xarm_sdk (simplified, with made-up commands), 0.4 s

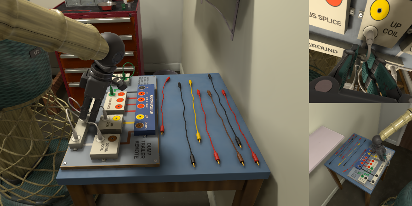R 500 -187 59, -40 -8 -91, 23 -97 -1, 20. Camera 850 -690 493, -21 79 -58, 97 23 -3
arm.set_servo_cartesian([499.7, -187.0, 58.8, -179.3, 24.1, 13.7])
arm.set_gripper_position(152)

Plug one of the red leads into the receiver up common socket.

arm.set_servo_cartesian([520.4, -188.7, 123.8, -179.7, 15.2, 8.9])
